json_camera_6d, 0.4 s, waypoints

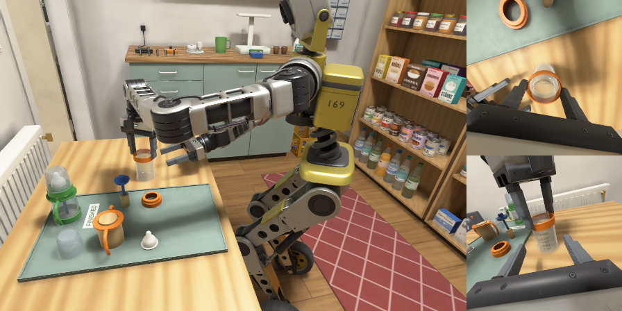R -230 4 977, -89 33 -32, -44 -46 77, 75. L -296 -11 931, -5 87 49, -96 -18 22, 66. Base. Camera 1279, 6 -87 -49
{"right": {"position": [-0.230, 0.004, 0.977], "rotation": [-0.104, -0.827, -0.552, -0.444, -0.458, 0.770], "gripper": 0.075}, "left": {"position": [-0.296, -0.011, 0.931], "rotation": [-0.279, 0.457, -0.845, -0.959, -0.180, 0.219], "gripper": 0.066}, "base": [0.000, 0.000, 0.000]}

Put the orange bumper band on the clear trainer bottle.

{"right": {"position": [-0.229, 0.004, 0.977], "rotation": [-0.104, -0.827, -0.552, -0.444, -0.458, 0.770], "gripper": 0.075}, "left": {"position": [-0.296, -0.006, 0.933], "rotation": [-0.280, 0.457, -0.844, -0.958, -0.183, 0.219], "gripper": 0.050}, "base": [0.000, 0.000, 0.000]}
